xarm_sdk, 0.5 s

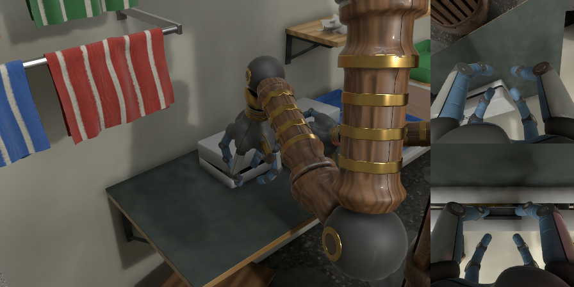R 508 -105 875, 92 0 -40, 28 71 65, 84, tips 0 -52 179, 51 0 179, 0 52 179, -52 0 179. L 387 191 939, 21 0 -98, -34 94 -7, 59, tips 0 40 179, 40 0 179, 0 -39 179, -40 0 178. Base. Camera -262 750 1541, 70 -50 -52, -60 -80 -5
right.set_servo_cartesian([508.5, -104.9, 874.6, 121.7, 40.4, 112.1])
right.set_gripper_position(365)
right.move_thumb(0.0, -51.6, 178.6)
right.move_index(51.4, 0.2, 179.0)
right.move_middle(-0.1, 51.8, 178.9)
right.move_ring(-51.8, 0.2, 179.1)
left.set_servo_cartesian([387.2, 191.0, 939.0, -175.7, 11.4, -159.3])
left.set_gripper_position(259)
left.move_thumb(0.0, 39.5, 178.7)
left.move_index(40.0, 0.1, 178.5)
left.move_middle(-0.3, -39.5, 179.1)
left.move_ring(-40.0, -0.1, 178.5)
base.move(0.0, 0.0, 0.0)

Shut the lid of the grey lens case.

right.set_servo_cartesian([508.1, -104.6, 862.7, 121.8, 40.3, 112.0])
right.set_gripper_position(361)
right.move_thumb(0.0, -51.0, 178.4)
right.move_index(51.4, 1.1, 178.4)
right.move_middle(0.2, 52.2, 178.9)
right.move_ring(-52.5, -0.5, 179.1)
left.set_servo_cartesian([387.3, 190.9, 939.0, -175.7, 11.4, -159.3])
left.set_gripper_position(260)
left.move_thumb(0.0, 40.2, 178.6)
left.move_index(40.1, 0.1, 178.5)
left.move_middle(-0.3, -39.6, 179.0)
left.move_ring(-40.1, -0.1, 178.5)
